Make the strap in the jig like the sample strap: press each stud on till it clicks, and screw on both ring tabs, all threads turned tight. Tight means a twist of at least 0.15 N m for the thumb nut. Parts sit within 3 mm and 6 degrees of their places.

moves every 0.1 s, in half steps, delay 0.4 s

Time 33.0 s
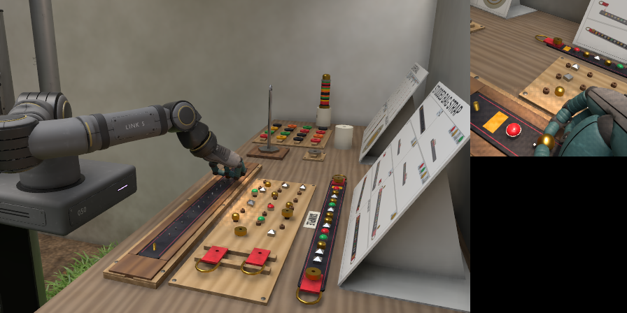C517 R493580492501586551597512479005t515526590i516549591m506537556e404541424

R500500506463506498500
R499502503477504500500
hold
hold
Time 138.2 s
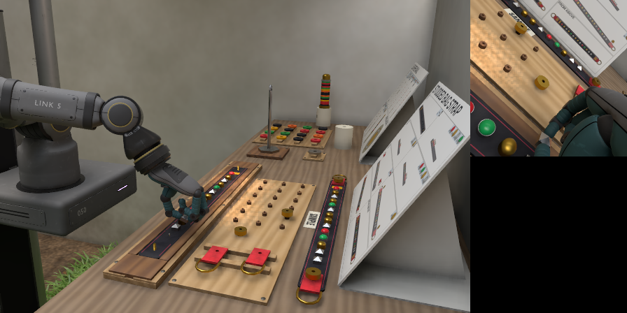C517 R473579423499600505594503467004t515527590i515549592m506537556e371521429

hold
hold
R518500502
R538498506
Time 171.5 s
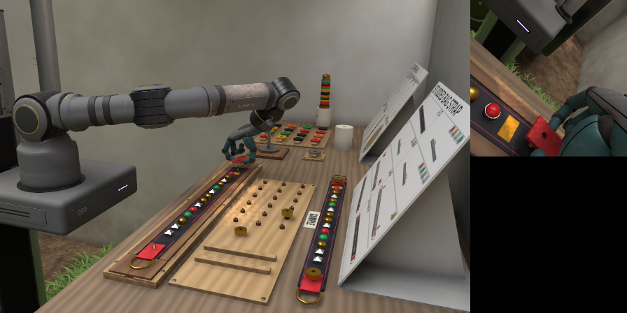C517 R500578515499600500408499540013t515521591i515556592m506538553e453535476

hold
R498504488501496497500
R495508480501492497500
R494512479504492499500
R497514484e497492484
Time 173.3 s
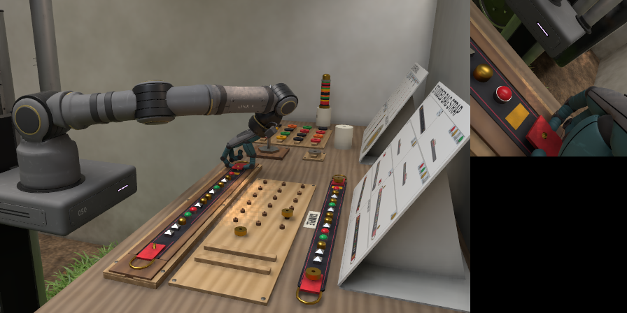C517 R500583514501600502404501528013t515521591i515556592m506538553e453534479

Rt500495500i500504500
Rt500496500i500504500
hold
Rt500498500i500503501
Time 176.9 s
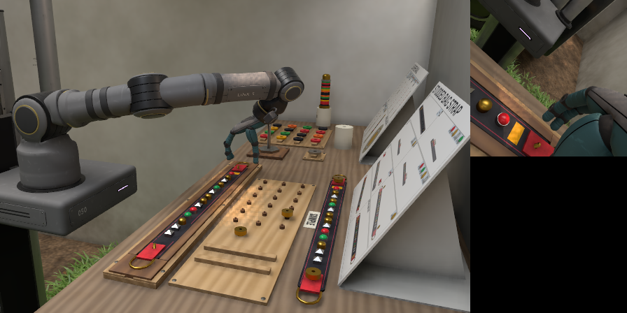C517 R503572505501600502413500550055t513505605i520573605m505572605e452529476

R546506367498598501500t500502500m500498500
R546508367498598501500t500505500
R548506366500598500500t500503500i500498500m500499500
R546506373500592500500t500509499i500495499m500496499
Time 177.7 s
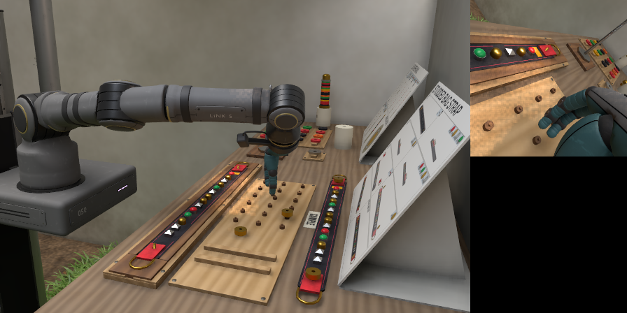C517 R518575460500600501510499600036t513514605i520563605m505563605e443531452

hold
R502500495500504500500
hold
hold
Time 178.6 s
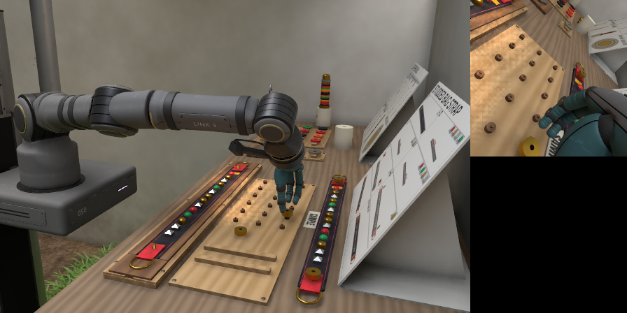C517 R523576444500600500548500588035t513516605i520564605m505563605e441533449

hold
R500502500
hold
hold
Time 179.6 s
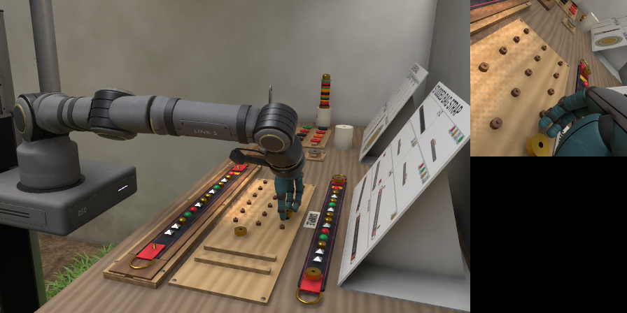C517 R523580444500600500548500588035t513516605i520563605m505563605e441534448

Rt500504500i500495500m500496500
Rt500504500i500495500m500496500
Rt500499500i500500499m500496500
Ri500501500m500498501
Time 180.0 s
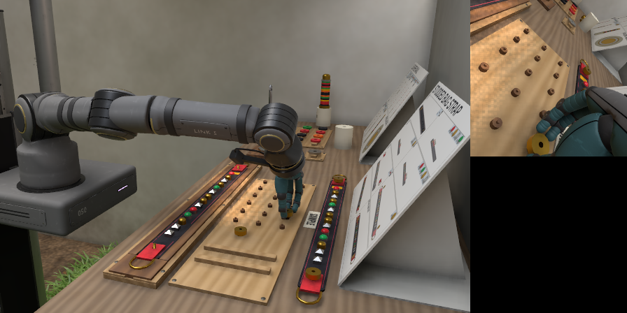C517 R523580444500600500548500588023t513522605i520557605m505558605e441534448

Rt500508498i499496499m500499499
Rt501515496i499493499m500497498
Rt501511497i499494499
Rt501511497i499494498m500496498
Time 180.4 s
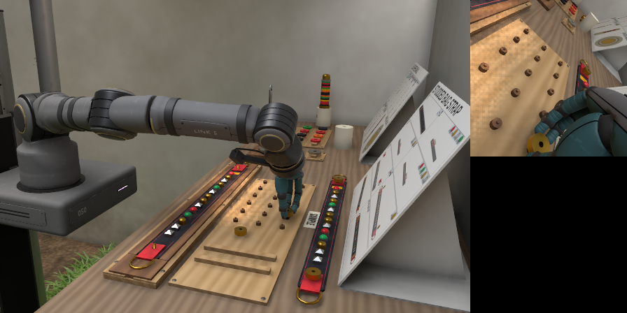C517 R523580444500600500548500588019t513522605i520554605m505554605e441534448

Ri499493498m500495498
hold
hold
R500494500
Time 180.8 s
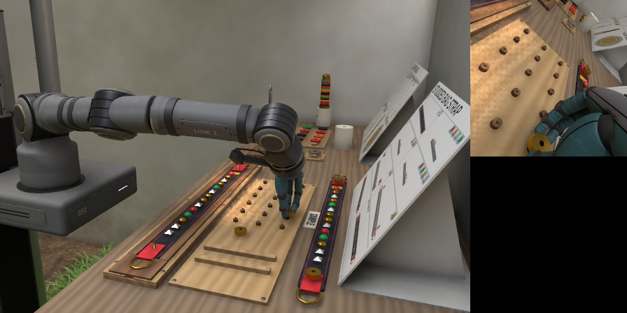C517 R523580444500600500548500588016t513525604i520554606m505554605e441534448

R500484500
R494476513500490500500
R486472539500472500500e500494506
R474476571500448500500
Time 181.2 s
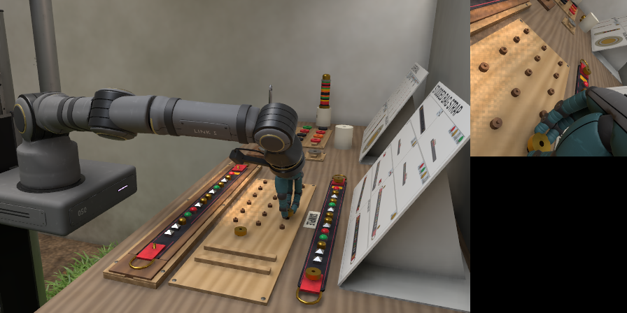C517 R523580444500600500548500588016t513525604i520553605m506554605e441534448

R465486598500430500500
R458492615500418500500t502512497
R454496622500412500500t502514496i499492498m499495498
R454496622500412500500t502515495i499492497m499494497
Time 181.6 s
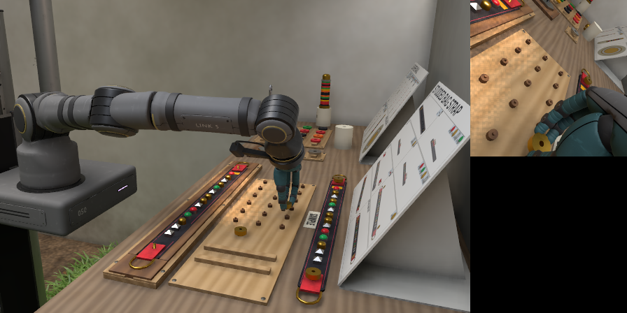C517 R522577448500600500540500592016t513525604i520553605m506554605e441533449

R455496624501410502500t502516495i498491497
R455496624501412502500
R455498624501410502500m500494498
R454498622502412499500
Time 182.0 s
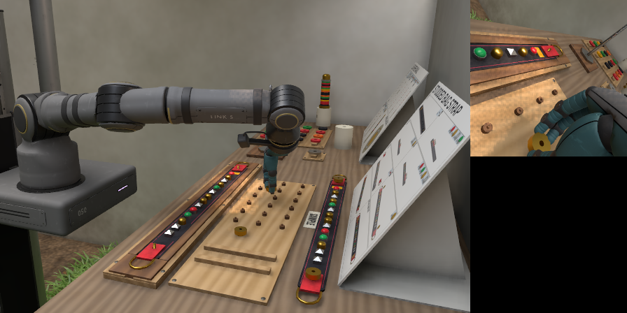C517 R516575467500600500494500600015t513525604i520553606m505554605e443532452

R454498622502412499500
R457496617501416502500
R460498608501422502500
R469498585500438500500
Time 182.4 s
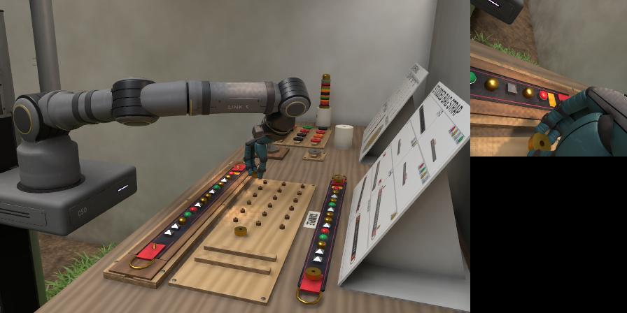C517 R509575488500600500444500583015t513525604i520553605m505553604e447530461

R477498559500456500500
R485498535500474500500
hold
hold
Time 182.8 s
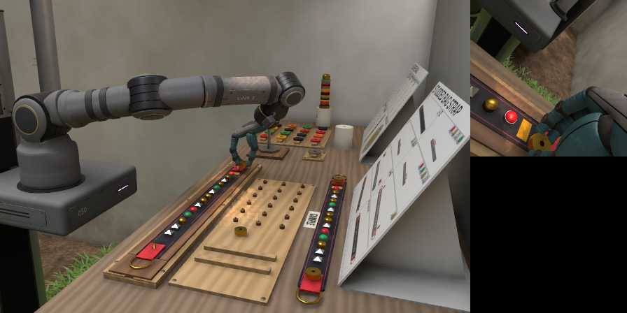C517 R502575508500600500412500547015t513525604i520553605m505553604e452530475

R500498500
hold
hold
hold
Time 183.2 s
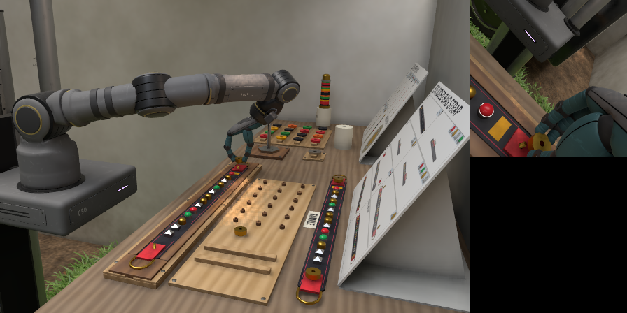C517 R500575515500600500405500532015t513525604i520553605m505553604e453530481

R498502488
R496506482
R496510482
R498510488e501510485
R499512496
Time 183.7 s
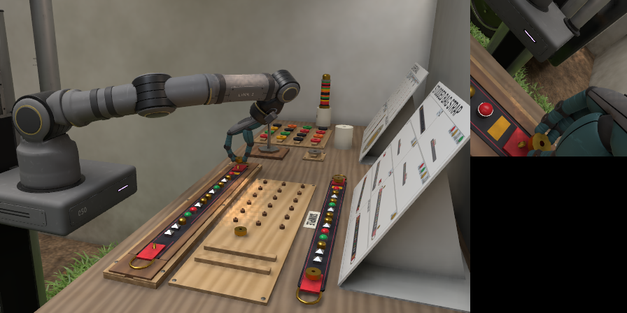C517 R500575515500600500405500532015t513525604i520553605m505553604e453530482

R499510498
R499508498
hold
R499500498
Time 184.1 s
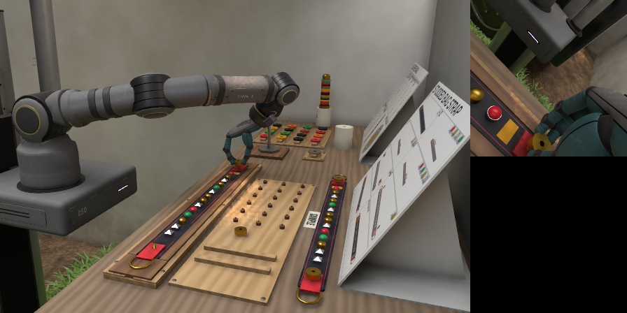C517 R500576512500600500405500532015t513525604i520553605m505553604e453530479

hold
hold
R500500500500544500500t502517494i499489496
R500500500500588500500t502518494m500493498
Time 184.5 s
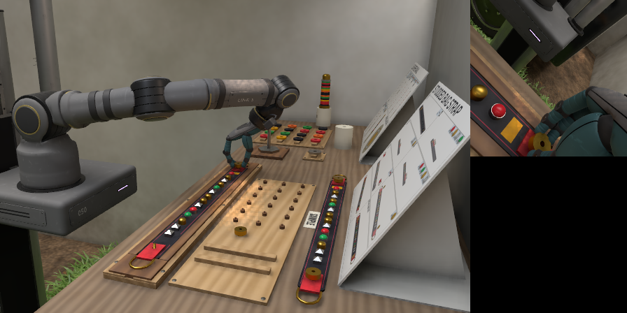C517 R500578512500600500405500533015t513525604i520553605m505553604e453531478

R500500500500624500500
R499498498502634499500
R499498498502638499500e428454375
R499498498502638499500
R499498498503638501500
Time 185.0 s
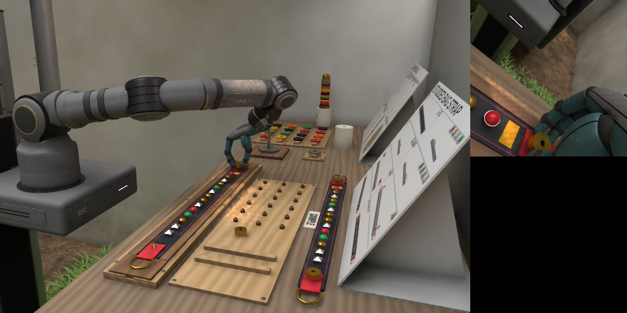C517 R500578512500600499419501558015t512526604i521552605m505554605e451530472

R499500498502638499500
R499500498502638499500
R498500501502636499500t504518494m500493497
R498502501502628499500
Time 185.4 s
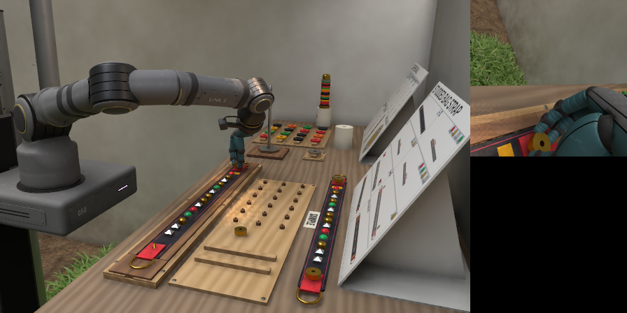C517 R499578512500600499485501599015t512526604i521552605m505553605e440522452

R497504499500622500500
R499502498499606498500
R499498498501588497500
R499496496501572497500
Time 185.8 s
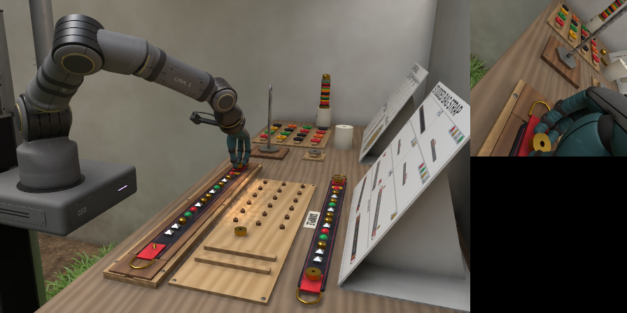C517 R499578513499600499561501579015t512525604i521552605m505553605e426503451

R499496498501564497500t505518494
R499498498498568501500e480492586
R500498500498584501500
R502496499498604501500
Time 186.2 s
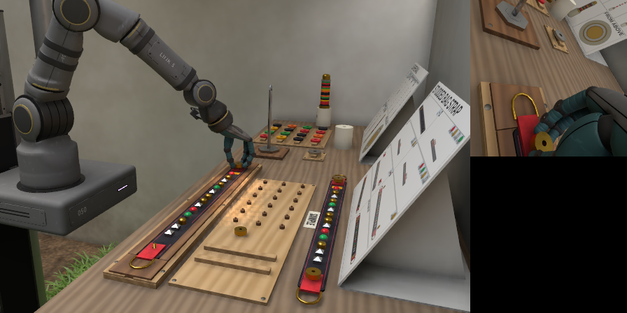C517 R499578513499600500595501530014t512526604i521552605m505554605e418485478

R502498499497620499500
R502498499495630498500
R502498499496634499500
R500498500496636501500
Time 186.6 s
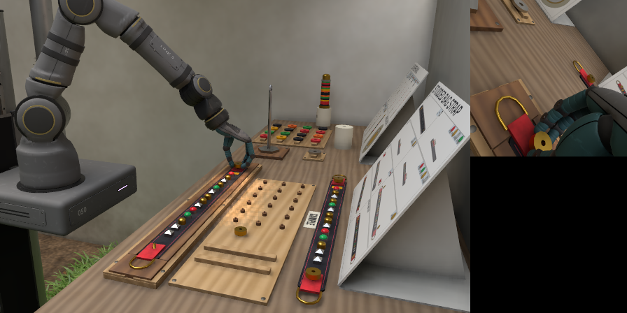C517 R499578513499600502599502487015t513526604i521552605m505554605e414482494

R500498500496638501500
R498500501496638501500
R498500501499636503500
R498500501499636503500
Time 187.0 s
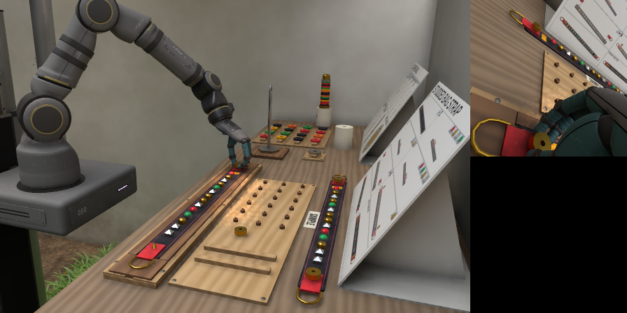C517 R499578512500600502563501423015t513526604i521552605m505553605e419487504

R498500501499636503500
R498500501499632503500
R498500501501596504500
R498500501501552504500
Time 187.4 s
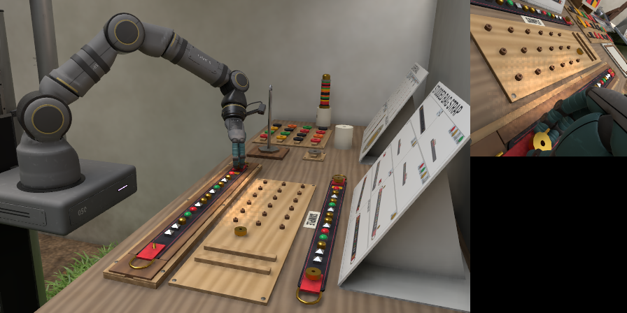C517 R500578513501600501488501401015t513526604i521552605m505553605e430498512

hold
hold
hold
hold
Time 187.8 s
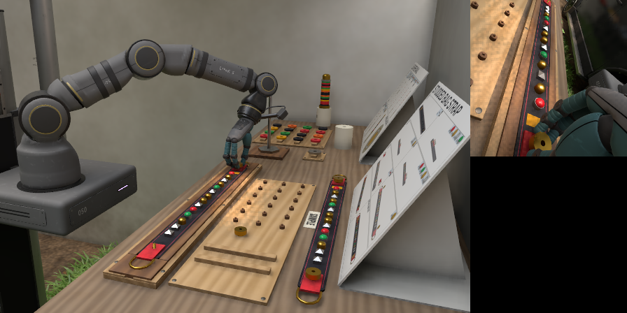C517 R500578513501600500427501431015t513526604i521552605m505553605e442513512

hold
R499496498500498500500t502510497i498494498m500496498
R499494498500488500500t500501500i500499500m500499500
R499492498500452500500t500499500i500501500m500501500
R499492498500410500500t500499500i500501500m500502500
R497494499500380500500t500499500i500502500m500502500
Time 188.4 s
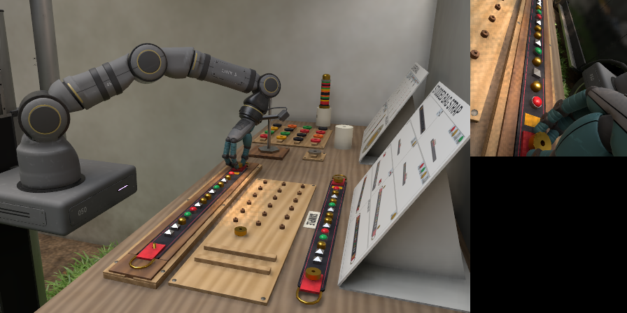C517 R499578513500600500425500434015t513526604i521552605m505553605e444515511

R497496499500366500500t500498500i500502500m500503500e425404493
R497496499500364500500t500497500i500503500
R497498499500362500500
R498498501499362498500
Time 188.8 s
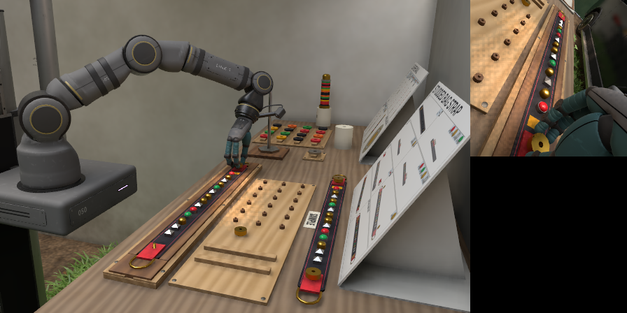C517 R500577513500600500449500414019t514523605i521554605m505555605e440511513

R498498501499362498500
R498498501502364499500t499500500
R497498499502366499500i499501500
R499500496502374499500
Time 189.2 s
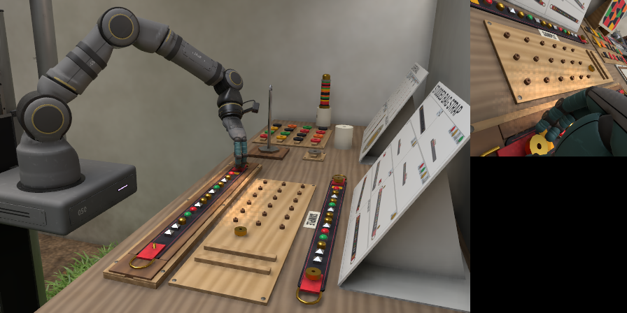C517 R499577512499600500526500403025t514520605i521557605m505558605e428495511

R499500496502382499500m500501500
R499500496500396500500
R501498496502410499500
R503498497502422499500
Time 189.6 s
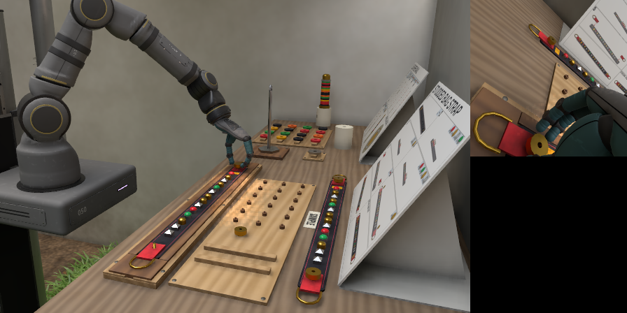C517 R499577513500600500588500452025t513520605i520558605m505558605e416485502

R505498496502430499500e523512409
R505498496502424499500e531526391
R504496499503410501500
R506494498504396501500e548566355
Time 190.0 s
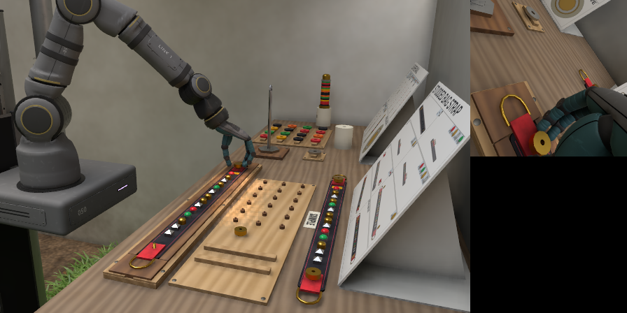C517 R498577513499600499599501511026t513520605i520558605m505559605e413482492

R506490498506384500500
R506490498506374500500
R505494496504368501500
R504496494504366501500
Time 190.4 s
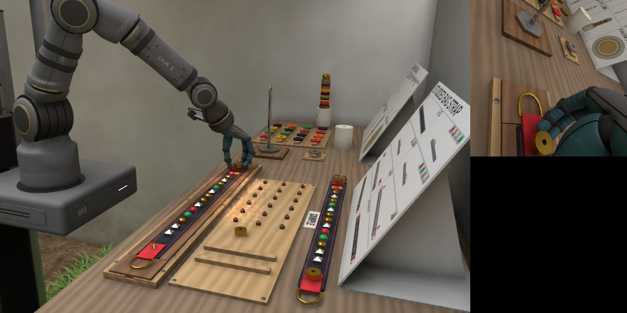C517 R498578513499600497583502555026t513520605i520558605m505559605e418485475

R503500497503364503500
R501502497501364504500
R499502498501364504500
R497502499501364502500
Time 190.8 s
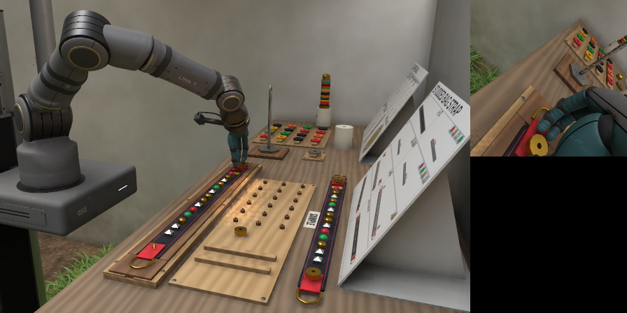C517 R499577513501600499524501597026t513520605i520558605m505559605e428501455

R497502499501364502500
R497502499499374503500
R497500499497414503500
hold
